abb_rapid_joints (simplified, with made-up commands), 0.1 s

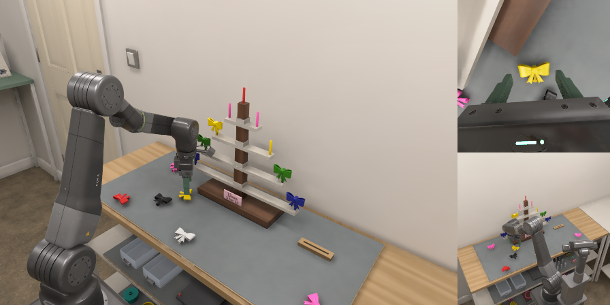R joints -14 35 82 1 64 64, 562 64 69, -1 1 -100, -76 -65 0, 76. Torso joints 336. Base. Camera -160 -703 773, 69 55 -48, 63 -78 2
MoveAbsJ [-14.3,34.6,81.9,0.7,63.9,63.8], v10, fine, tool0;
g_MoveTo 75.6;
Set_torso [336.3];
Set_base [0.0,0.0,0.0];

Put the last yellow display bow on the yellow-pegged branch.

MoveAbsJ [-14.4,36.2,83.3,0.7,60.9,63.7], v150, fine, tool0;
Set_base [0.0,-0.1,0.0];
